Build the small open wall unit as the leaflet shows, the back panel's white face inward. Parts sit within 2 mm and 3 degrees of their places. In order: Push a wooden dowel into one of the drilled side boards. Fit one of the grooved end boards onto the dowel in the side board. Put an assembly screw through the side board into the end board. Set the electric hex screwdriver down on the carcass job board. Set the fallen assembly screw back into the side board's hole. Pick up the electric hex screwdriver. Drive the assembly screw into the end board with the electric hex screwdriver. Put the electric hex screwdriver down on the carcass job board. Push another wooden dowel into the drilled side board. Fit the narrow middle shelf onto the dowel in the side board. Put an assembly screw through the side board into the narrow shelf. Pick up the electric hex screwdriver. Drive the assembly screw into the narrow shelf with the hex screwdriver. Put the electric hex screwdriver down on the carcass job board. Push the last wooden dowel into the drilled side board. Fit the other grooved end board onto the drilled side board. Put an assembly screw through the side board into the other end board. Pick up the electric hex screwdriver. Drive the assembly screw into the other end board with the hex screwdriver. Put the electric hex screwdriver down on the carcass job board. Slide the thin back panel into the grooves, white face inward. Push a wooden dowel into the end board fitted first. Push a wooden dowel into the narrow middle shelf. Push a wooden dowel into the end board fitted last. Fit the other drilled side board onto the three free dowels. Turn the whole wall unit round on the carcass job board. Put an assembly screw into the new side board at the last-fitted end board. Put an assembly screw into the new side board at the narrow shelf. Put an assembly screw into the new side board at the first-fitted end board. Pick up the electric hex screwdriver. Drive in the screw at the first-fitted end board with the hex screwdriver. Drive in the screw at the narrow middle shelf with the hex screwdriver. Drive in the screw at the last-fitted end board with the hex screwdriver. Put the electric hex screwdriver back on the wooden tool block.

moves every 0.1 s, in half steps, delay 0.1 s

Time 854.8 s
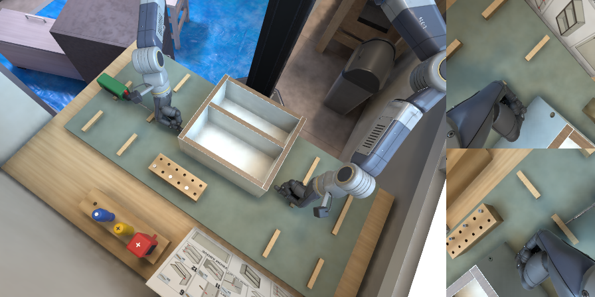C570 R477694337574550454442582496000t521544580i518547624m506544575r490540566l478539560e450640441 L553694290428553545472418551000t521456580i518453624m506457574r490460566l477461560e625612339

hold
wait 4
Re510506489
Re523524492
Re534534491
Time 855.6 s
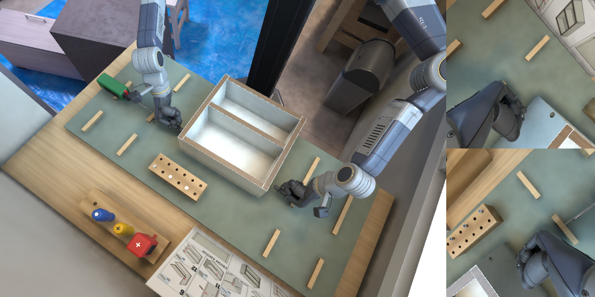C570 R477694337574550454442582496000t521544580i518547624m506544575r490540566l478539560e452643441 L553694290428553545472419551000t521456580i518453624m506457574r490460566l477461560e625612339

Re537536490 L500498504
Re538532488
Re539530487
Re539528487 L498500504
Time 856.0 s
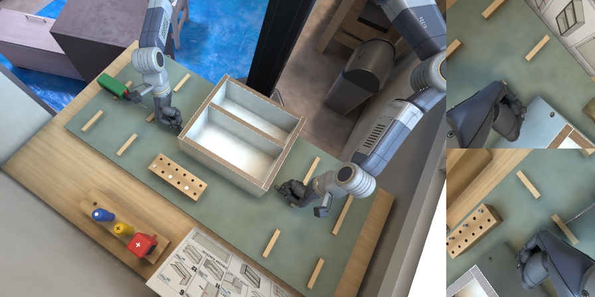C570 R477694337574550455442582496000t521544580i518547624m506544575r490540566l478539560e460651441 L553694290428553545472419551000t521456580i518453624m506457574r490460566l477461560e625612339

Re530518486
hold
hold
hold
